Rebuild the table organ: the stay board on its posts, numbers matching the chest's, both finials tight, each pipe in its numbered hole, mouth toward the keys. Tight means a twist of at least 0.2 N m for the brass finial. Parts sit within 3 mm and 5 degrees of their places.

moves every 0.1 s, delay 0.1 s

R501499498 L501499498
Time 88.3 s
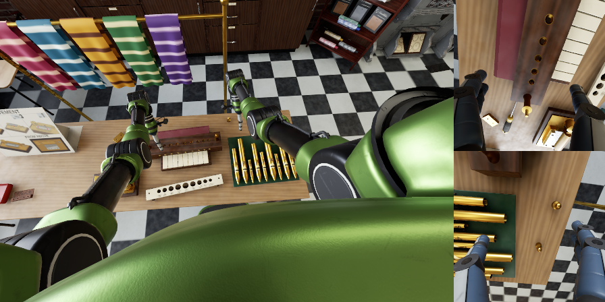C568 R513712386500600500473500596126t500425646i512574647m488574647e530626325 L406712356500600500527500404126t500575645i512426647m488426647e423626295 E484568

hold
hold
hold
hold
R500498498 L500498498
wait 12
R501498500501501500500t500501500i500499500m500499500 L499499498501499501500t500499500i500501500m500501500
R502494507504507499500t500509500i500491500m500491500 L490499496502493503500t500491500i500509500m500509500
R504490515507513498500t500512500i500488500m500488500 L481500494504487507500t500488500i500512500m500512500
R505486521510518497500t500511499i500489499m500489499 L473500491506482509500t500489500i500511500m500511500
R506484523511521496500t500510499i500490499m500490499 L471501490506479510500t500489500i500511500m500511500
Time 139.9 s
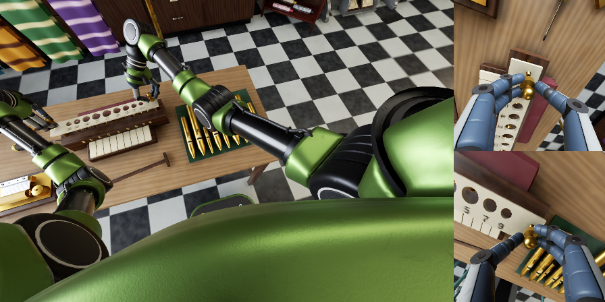C568 R418647370496600498561504579015t500483644i512516646m488516646e491602322 L325647340499600503448497585015t500516644i512484646m488484646e394629272 E484568

L496499496501500501500
R501501499 L497500497
R501502499 L499500498
R502503499 L500501499
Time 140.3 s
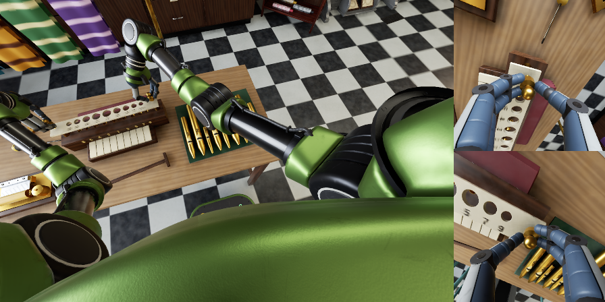C568 R418648371496600499560503580015t500483644i512516646m488516646e490600323 L323647339498600504448495585015t500516644i512484646m488484646e394629271 E484568

R502503498 L501502499
R502504498 L501503499
R502505499 L501503499
R502499499 L501497500
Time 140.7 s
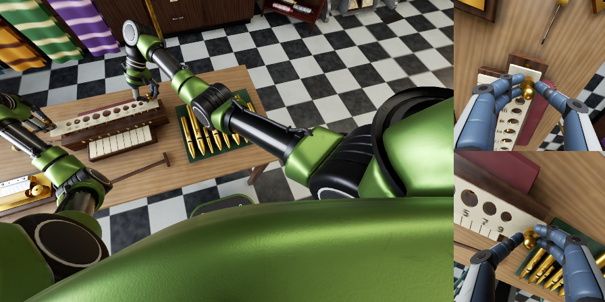C568 R417648371496600499560503580015t500483644i512516646m488515646e490601323 L323648339498600504448495585015t500516644i512484646m488484646e394630271 E484568

R502498499 L501496500
Ri500492498
hold
hold
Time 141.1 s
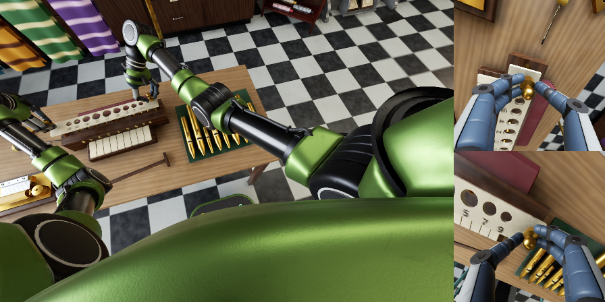C568 R417648371496600499560503580015t500483645i512516646m488515646e490600323 L323648339498600504448495585015t500516644i512484646m488484646e394629271 E484568

hold
R504496497 L504496500
R506494496 L506494501
R509493494 L510493503
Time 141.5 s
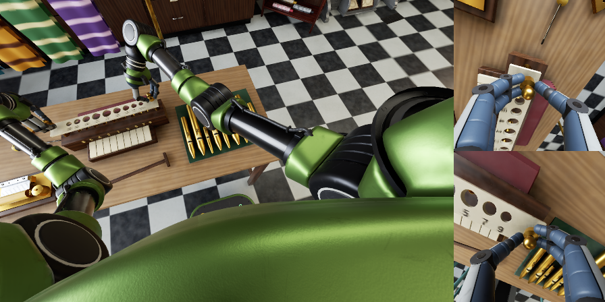C568 R418648370496600499560503580015t500483645i512516646m488515646e491602322 L324648339498600504448495585015t500516644i512484646m488484646e394630271 E484568

R510495493 L511495504
R509497494 L510497503
hold
R503498499
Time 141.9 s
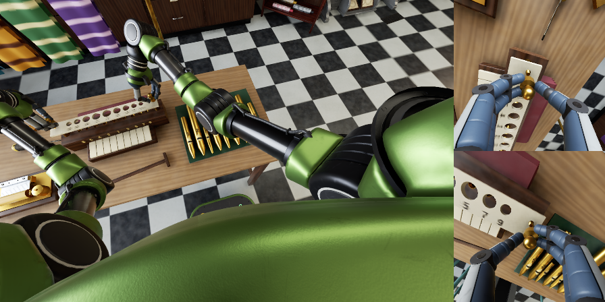C568 R420647369496600499560503580015t500483645i512516646m488515646e492605321 L326646340498600504448495585015t500516644i512484646m488484646e395630272 E484568

hold
hold
R501499500 L500498498
R499499501500501501500 L498498497
R497499502 L496499496501499499500
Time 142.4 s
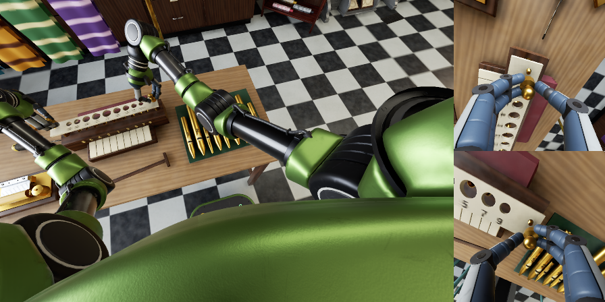C568 R420647369496600499560503580015t500483645i512516646m488515646e492605321 L326646340498600504448495585015t500516644i512484646m488484646e396630272 E484568

R496499503500501502500 L495500496t500491497m500510496
R496498504500500502500 L494500496
R496499504500500502500 L495499496
R497499504500500502500 L496499496501500500500
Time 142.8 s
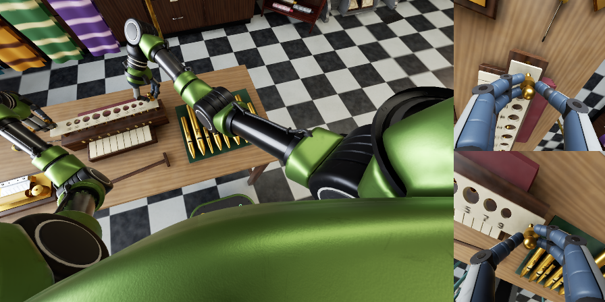C568 R418647371494600499561505579015t500483645i512516646m488515646e492603322 L324647339499600505447495585015t500517645i512485646m488484646e394629271 E484568

R498500502 L498500497
R500501500 L499501498
R501502499 L500502499
R502503499 L501502499
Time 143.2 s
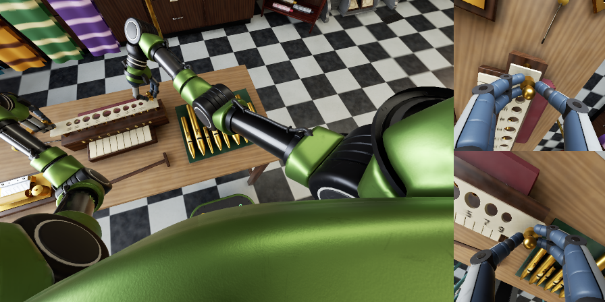C568 R417647371493600499561506579015t500483645i512516646m488515646e491602323 L323647339499600506447495585015t500517645i512485646m488484646e394630271 E484568

R502503499 L501503499
R502503499 L502503499
R502503499 L501503499
R501502499 L502502499
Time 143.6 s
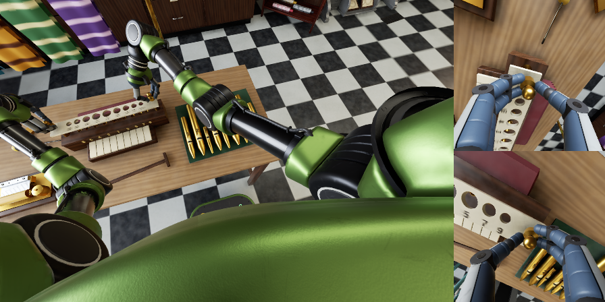C568 R418649371493600499561506579015t500483645i512516646m488515646e491602323 L323649339499600506447495585015t500517645i512485646m488484646e394630271 E484568

R501502499 L501502499
hold
R501500499
hold
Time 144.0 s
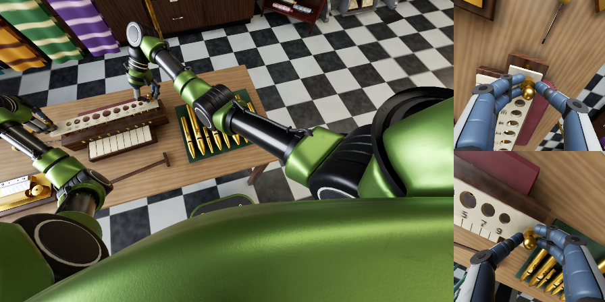C568 R417649372493600499561506579015t500483645i512515646m488516646e491602323 L323650339499600506447494585015t500516645i512485646m488484646e394630271 E484568

hold
R501499499501502496500 L501499500497502499500
R501498499501506493500t500512496i500491497 L501497500494506499500
R500498499501525493500 L502497500494525499500
R501498500500546495500 L502497500496546500500t500490496i500508497m500510496
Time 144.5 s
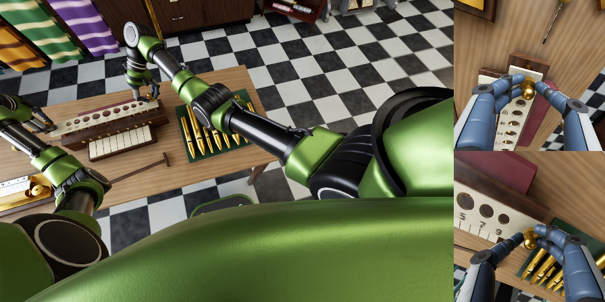C568 R417649371499600500568501574015t500483645i512515646m488516646e490601322 L323649339500600501455499589015t500516644i512485646m488484646e393628272 E484568

R501498500500562498500 L502497499499562500500
R501498500500569500500 L502497499500569500500
R502498500501571501500 L502497499501571500500
R502498500501567501500t500509497i500493498m500493498 L502497499501568499500t500492497i500506498m500507498
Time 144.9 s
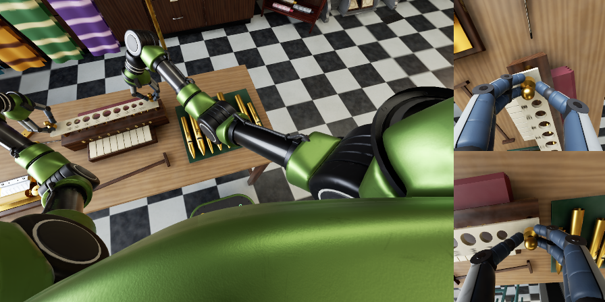C568 R417649372501600499600499509015t500483645i512515646m488516646e495615314 L324650339500600499526502597015t500517644i512485646m488485646e385621273 E484568

R501498499501547501500t500503499i500498499m500498499 L502496499501548499500t500497499i500502499m500502499
R501499499501520501500t500499500i500501500m500501500 L502496499501521499500t500501500i500499500m500499500
R502499498501485501500t500498500i500502500m500502500 L501497499501485500500t500502500i500498500m500498500
R502499498500457500500t500497500i500502500m500502500 L500497499500457500500t500502500i500498500m500498500
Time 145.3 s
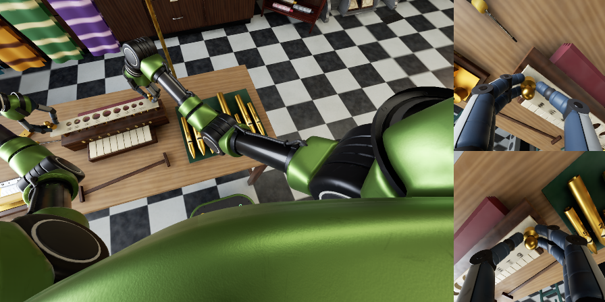C568 R417649372500600500596500472018t500482645i512517647m488518647e495619310 L324649339500600499560500580019t500519645i512484646m488483646e381616276 E484568

R501499498500439500500 L501498500500439500500i500498500
R501499499500432500500 L501499500500432500500
R501498499499429501500 L501499500501430501500
R501498498499433501500t500503501i500497500m500496500 L500499500501433501500t500497501i500502501m500503501
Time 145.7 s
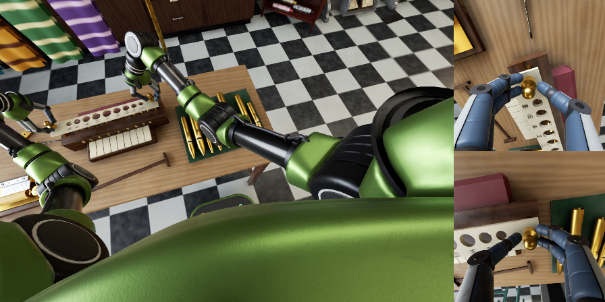C568 R418650372501600501593498537022t500480645i512519647m488519647e494613316 L323649339501600499497501600022t500520645i512482646m488482646e387623273 E484568

R501497498499453502500 L501498500501453501500
R501498497499480501500t500499500i500499500m500499500 L501498500501480501500t500501500i500499500m500499500
R501498499499515501500t500503498i500498499m500497499 L502498499500515501500t500497498i500503498m500503498
R501499499500543500500t500508496i500494497m500494497 L502498500500543501500t500492496i500507497m500507497
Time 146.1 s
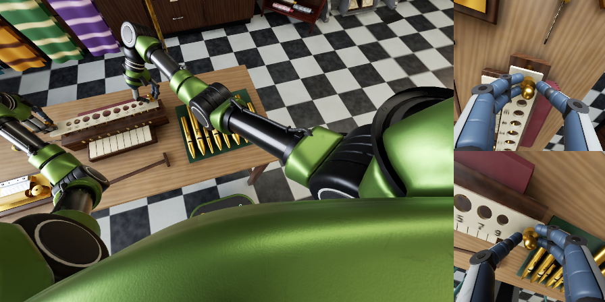C568 R417649371500600500565500576020t500480645i512517647m488517647e489600322 L323649339501600500452500588021t500519645i512482647m488482647e393628272 E484568

R501499500500561500500t500512495i500491496m500491496 L502498500500561500500t500488495i500509496m500510496
R501499499500569500500t500509497i500494498m500492497 L502498499501569500500t500490497i500508498m500507498
R501498499500571501500t500508498 L502498499501571499500t500490496i500508497m500508497
R501498499501567501500t500506498i500496499m500494498 L502497499502568499500t500492497i500506498m500506498
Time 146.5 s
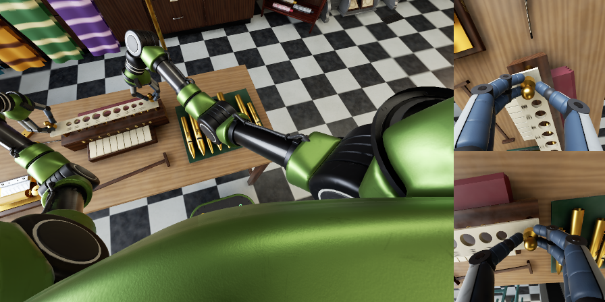C568 R418649372501600499600499509016t500482644i512515645m488516646e495615314 L324650339500600499526502597016t500517644i512484646m488484646e385621273 E484568

R501498499501547502500t500502499i500498499m500498499 L502497499501548499500t500497499i500502499m500502499
R501498499501520501500t500499500i500501500m500501500 L502497499501521499500t500501500i500499500m500499500
R501498498501485501500t500498500i500502500m500502500 L501498499501486500500t500502500i500498500m500498500
R501498498501457500500 L501498499500457500500m500499500
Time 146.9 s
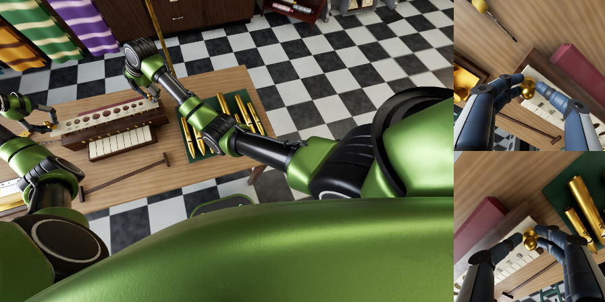C568 R417649372500600500597500476019t500481644i512517646m488518646e495619311 L324649339500600500557500582020t500519644i512483646m488482646e382616275 E484568

R501499498500439500500 L501499499500439500500
R501499499500432500500i500499499 L501499500500432500500
R501498499499429501500 L501499500501430500500
R501498499499433501500t500501501i500502501m500497500 L500499500501433501500t500503501i500502501m500503501
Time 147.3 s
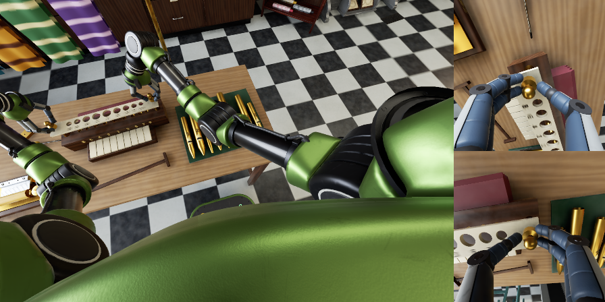C568 R417650372501600500593499537021t500480644i512518646m488518646e494613316 L323649339501600499497501600021t500520644i512482646m488482646e387623273 E484568

R501497498499453502500t500502501 L500498500501453501500t500499500i500501500m500501500
R501498497499480501500t500500501 L501498500501480501500t500494499i500504499m500505499
R502498499500515501500t500503499i500497499m500497499 L502498500500515501500t500488496i500508497m500509496
R501499500500543500500t500507497i500494498m500494498 L503498500500543501500t500489496i500508497m500510496
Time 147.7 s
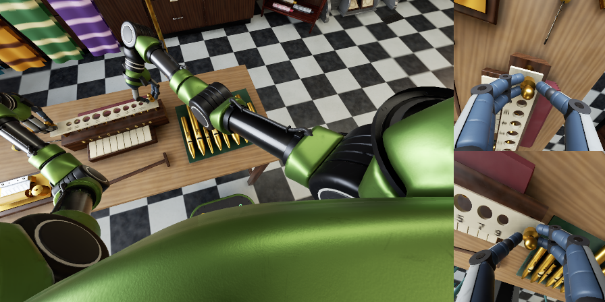C568 R417649371500600500565500576021t500481645i512519646m488518647e489600322 L323649339501600500452500588018t500518644i512484646m488483647e393628272 E484568

R501499500500561500500t500504498i500496499m500496498 L502498500500561500500t500491497m500509497
R501499499500569500500t500504499i500497500m500495499 L502498499501569500500i500508498
R502498499500571501500t500505498i500497499m500494498 L502497499501571500500t500491497
R501498499501567501500t500507498i500496499m500493498 L503497499501568499500t500489496i500508497m500509497
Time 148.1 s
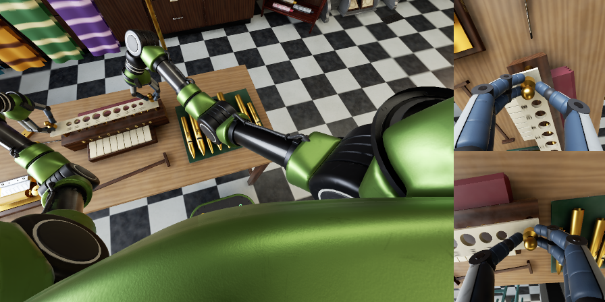C568 R418649372501600500598499519017t500482645i512516646m488517646e494612317 L324650339500600499516501599016t500517644i512485646m488484646e387624273 E484568

R501498499501548502500t500509497i500495498m500493497 L503497499501549499500
R500498499501526501500t500510496i500494498m500492497 L502497499501528499500
R501498499501510501500t500511496i500492498m500491497
R501498499i500492497m500490497
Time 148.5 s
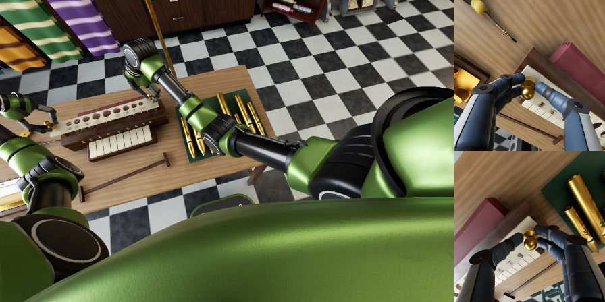C568 R418649372500600500594500467016t500483644i512516646m488516646e496620310 L324649339500600500564500577016t500517644i512485646m488484646e381615276 E484568

Rt500509497m500491497
Rt500506498i500495498m500493498
R501498499500499500500t500503499i500497499m500496499 L502498499500499500500t500495499i500504499m500505499
R501498499500498500500t500501500i500500501m500499500 L502498499500498500500t500499500i500501500m500501500
R502499498500485500500t500499500i500501500m500501500 L502498499500485500500t500501500i500499500m500499500
